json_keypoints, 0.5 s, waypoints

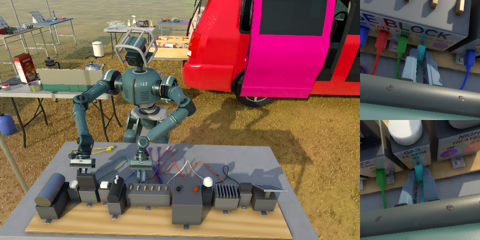R 722 -44 51, 63 15 -76, 22 -97 0, 12. L 650 247 51, 64 16 -75, 24 -97 0, 12. Base. Camera 1338 608 894, -83 -20 -52, -25 97 2
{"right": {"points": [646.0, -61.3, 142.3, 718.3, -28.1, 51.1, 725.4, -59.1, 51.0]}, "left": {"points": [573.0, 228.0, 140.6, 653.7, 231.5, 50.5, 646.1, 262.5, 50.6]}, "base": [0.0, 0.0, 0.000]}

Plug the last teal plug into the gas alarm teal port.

{"right": {"points": [661.7, -57.2, 141.2, 735.9, -29.0, 50.6, 740.6, -49.0, 50.5]}, "left": {"points": [591.3, 233.8, 141.4, 671.4, 243.3, 52.0, 666.7, 262.7, 52.1]}, "base": [-0.3, -0.1, 0.000]}
